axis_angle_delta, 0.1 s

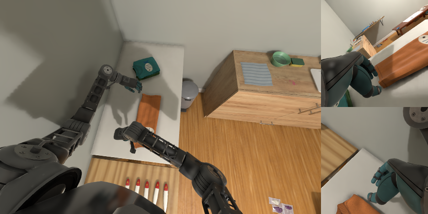R 186 253 87, 2 -5 -100, -37 93 -5, 27, tips 15 26 124, 21 68 125, 4 68 125, -13 68 122. L 484 366 89, 8 -22 -97, -37 90 -23, 27, tips 15 -26 124, 21 -68 125, 4 -68 125, -12 -69 122. Base. Camera 209 26 834, 32 17 -93, 47 -88 0

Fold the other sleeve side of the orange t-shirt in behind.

right position: 0.0 0.0 0.4; rotation: 0.73 0.68 -0.05 0.6; gripper: 2.7; thumb: 0.0 0.0 0.0; index: 0.0 0.0 0.0; middle: 0.0 0.0 0.0; ring: 0.0 0.0 0.0
left position: -0.1 0.0 0.3; rotation: 0.79 0.61 0.03 0.9; gripper: 2.7; thumb: 0.0 0.0 0.0; index: 0.0 0.0 0.0; middle: 0.0 0.0 0.0; ring: 0.0 0.0 0.0
base: 0.0 0.0 0.0
